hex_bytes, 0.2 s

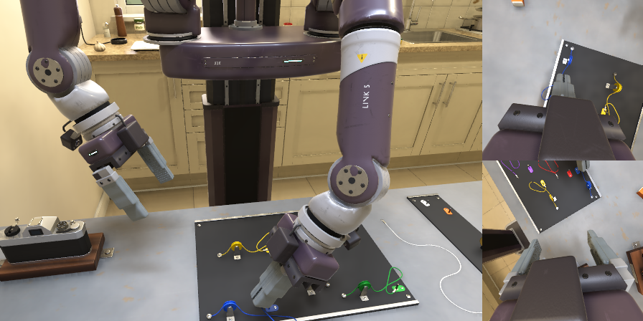R -146 313 415, 47 88 -10, -19 -1 -98, 94. L 37 413 294, -51 85 -14, -27 0 96, 2. Base. Camera 454, 0 52 86, 100 -1 0

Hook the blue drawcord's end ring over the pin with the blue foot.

8018048038008008000007E481F831800800800FFF800800800
